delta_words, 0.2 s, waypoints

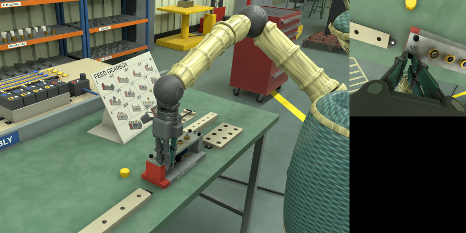R -2 593 924, 0 100 1, 58 0 82, 12. Base. Camera 1527, 2 44 90, 100 -4 0

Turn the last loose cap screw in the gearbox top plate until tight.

R left 7 down 1 near 7 cw 28 close 12 B500500500
